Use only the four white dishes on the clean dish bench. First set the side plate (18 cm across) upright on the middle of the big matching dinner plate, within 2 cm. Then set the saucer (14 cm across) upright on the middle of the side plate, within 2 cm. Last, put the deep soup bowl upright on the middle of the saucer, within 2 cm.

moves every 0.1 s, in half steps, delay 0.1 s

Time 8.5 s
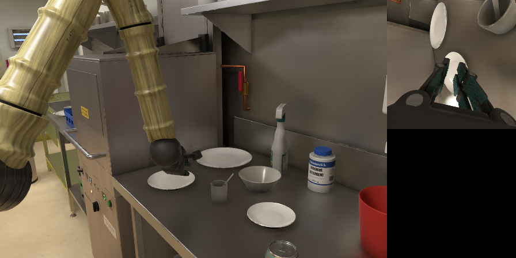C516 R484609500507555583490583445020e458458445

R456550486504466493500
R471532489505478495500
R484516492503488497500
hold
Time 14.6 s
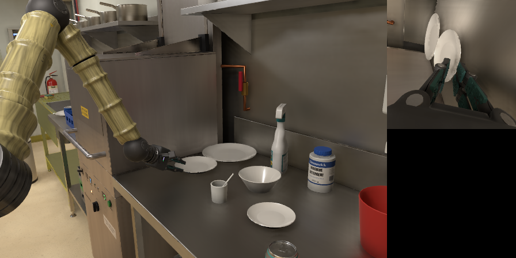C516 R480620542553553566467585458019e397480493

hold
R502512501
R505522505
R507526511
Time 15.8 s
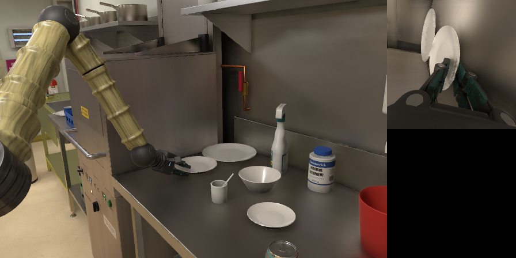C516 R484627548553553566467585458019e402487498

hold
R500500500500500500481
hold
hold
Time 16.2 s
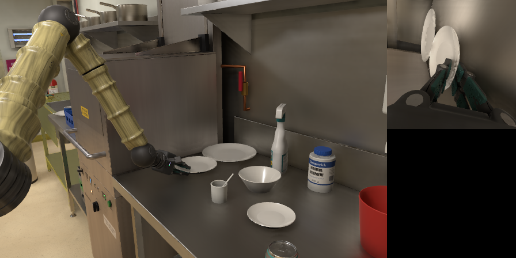C516 R485627548553553566467585459005e402487498

hold
R498502499
R492500492
R483498481
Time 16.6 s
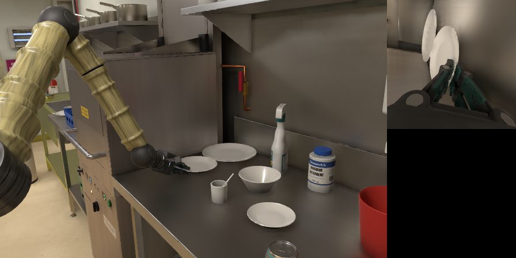C516 R484627548554552566468585459005e402488498

R477496475
R475496473
R476490475
R476484477e478482487
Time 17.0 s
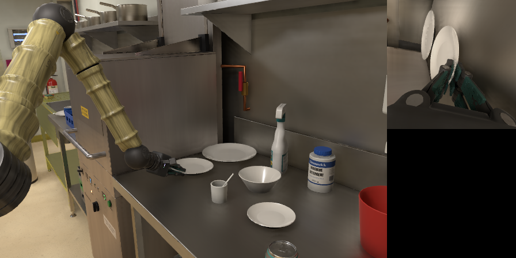C516 R480626542553553566467585459005e399486497

R484478483
R489478490
R497486497
R500494498
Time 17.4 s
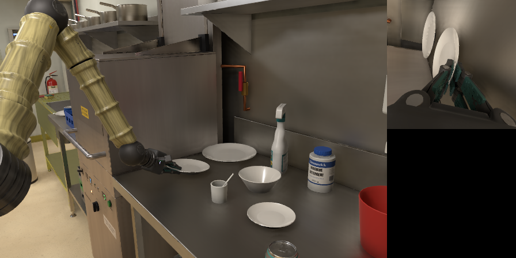C516 R476622539553554566466584458004e396481493

R500498500503500497500
hold
hold
R502486501
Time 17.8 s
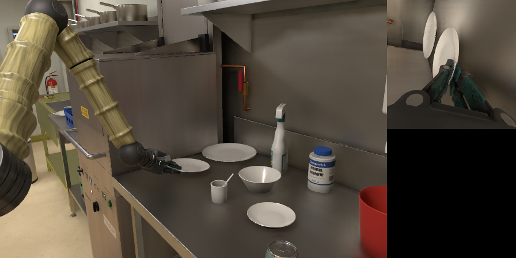C516 R477622539553553566467585458004e396482494

R507474504
R517462512502498500500
R529456520e521470475
R546452530501498498500e523474476
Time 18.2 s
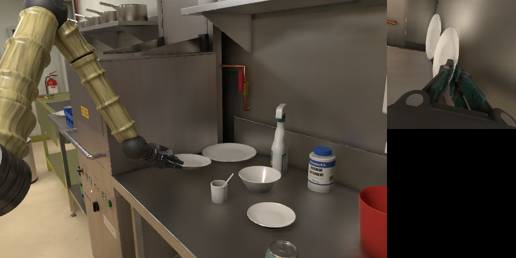C516 R479616541552553566467585458004e398477491

R561454539501500498500e531482482
R571460549501506498500e532494495
R579468557503510497500e526508506
R580478561503512497500e525522517
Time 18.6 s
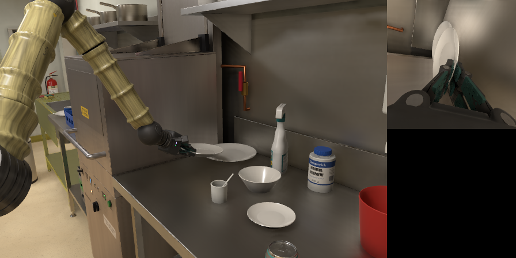C516 R496607553555553564466585459004e407474487

R579486563501510498500e528530524
R578492568e543534525
R572502571501498498500e558536521
R564512569501490496500e576536515
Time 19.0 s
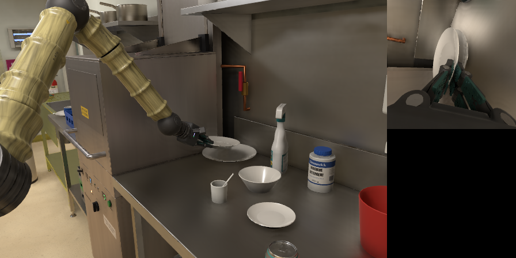C516 R513606568557554562464584460004e417480491

R555518565501484498500e588532506
R541524552501484498500
R530526538503486497500
R518522524503488497500
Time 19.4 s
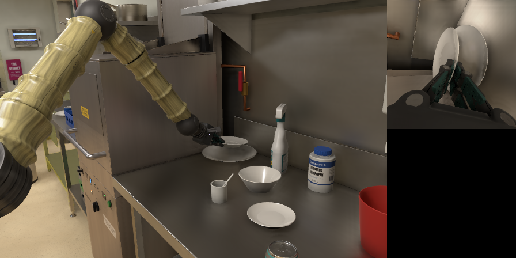C516 R523610579551553567469585456004e431485492

R510514514502492500500
R501506504
R498500499
R496498499
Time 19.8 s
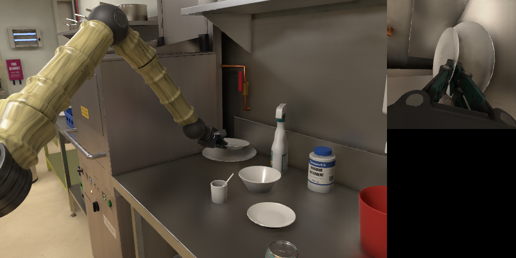C516 R525613582548553570471585455004e440489491

hold
hold
hold
hold
R496496499
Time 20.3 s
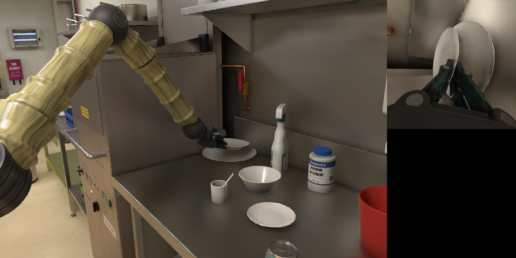C516 R525613582548553570471585455004e440489491

hold
hold
hold
R501504504
R502514508
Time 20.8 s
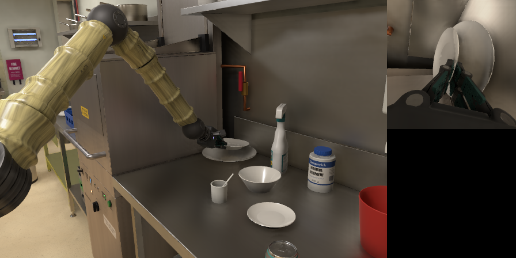C516 R525613582548553570471585455004e440489491

R500522510
R500524510
R499520506
R498516500501498498500
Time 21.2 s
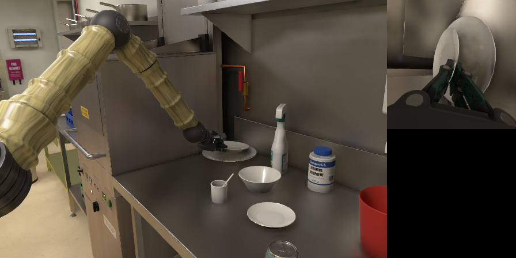C516 R526618584548553570471585455004e441493494

R498512499
R497514497
R497518497e496514509
R498516499496500501512e496510507
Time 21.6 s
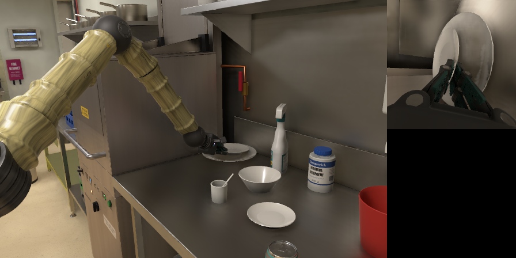C516 R525622584548552571472586456004e441496495

R500508498
hold
hold
R498498500
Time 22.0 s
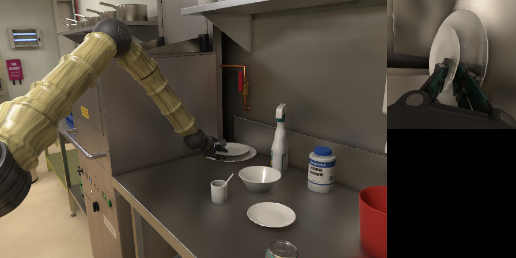C516 R526624583548553570472585455018e441498496

hold
hold
hold
R494494491
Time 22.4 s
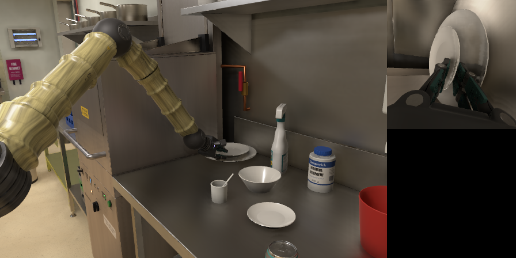C516 R525624584548553570472585455018e441498496

R488490482
R482488477
R482486476
R484488477
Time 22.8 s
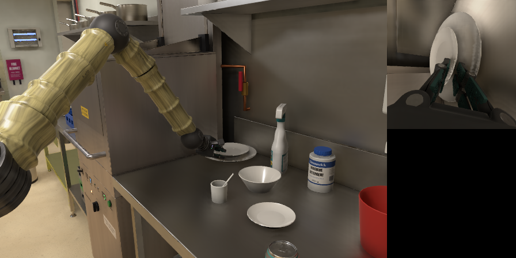C516 R523622580548553570472585455018e439495495

R487490480
R491494488
hold
hold
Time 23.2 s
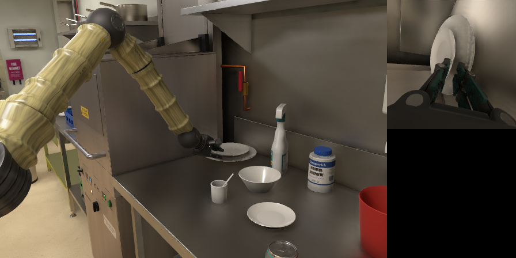C516 R520621576548553570472585455018e437491493

hold
hold
R503502503
R506508507e500512508
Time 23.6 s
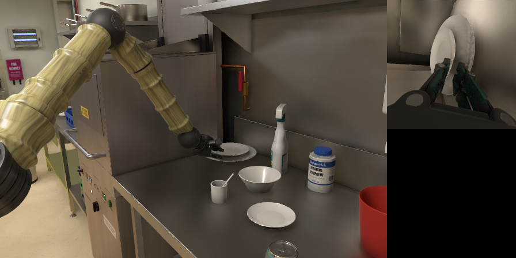C516 R521621576548553570472585455018e437491493

R506512509
R504510507
R498506499
R493504489
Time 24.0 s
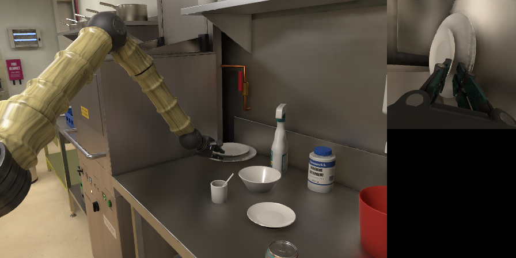C516 R522623578548553570472585455017e438494495

R489502480
R488500474
R484502469500502500500
R481502463
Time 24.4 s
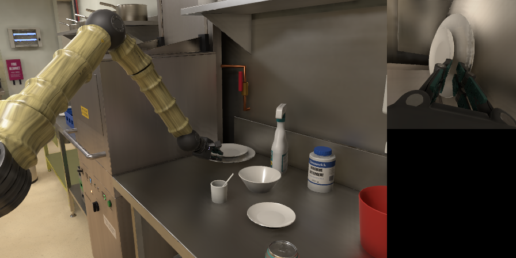C516 R519623573548553570472585455017e437491494

R479502462e488486495
R479502462e488486495
R484502469e491490496
R489502478e493494497
